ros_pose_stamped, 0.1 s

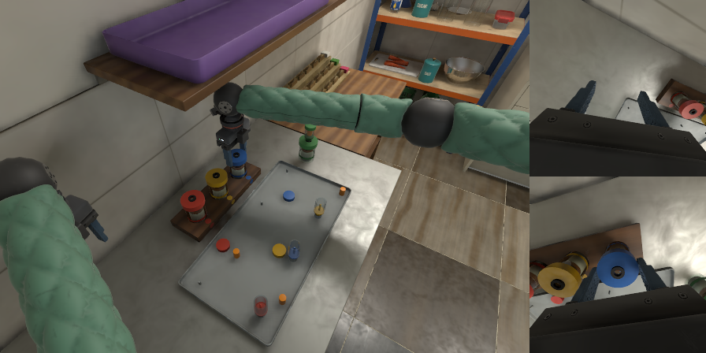R 1046 -284 107, -1 0 -100, 1 -100 0, 66. L 1060 199 205, 1 0 -100, 18 -98 0, 75. Base. Camera 599 232 725, 37 -57 -73, -84 -54 -1
right_pose: {position: {x: 1.0455, y: -0.2842, z: 0.1067}, orientation: {x: 1.000, y: 0.003, z: -0.004, w: 0.001}}
right_gripper: {position: 0.0658}
left_pose: {position: {x: 1.0597, y: 0.1985, z: 0.2046}, orientation: {x: 0.996, y: 0.091, z: 0.003, w: 0.000}}
left_gripper: {position: 0.0748}
base: {forward: 0.0000, left: 0.0000, turn_left: 0.000}

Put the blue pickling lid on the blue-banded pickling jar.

right_pose: {position: {x: 1.0454, y: -0.2839, z: 0.1019}, orientation: {x: 1.000, y: 0.003, z: -0.004, w: 0.000}}
right_gripper: {position: 0.0610}
left_pose: {position: {x: 1.0597, y: 0.1984, z: 0.2049}, orientation: {x: 0.996, y: 0.091, z: 0.003, w: 0.001}}
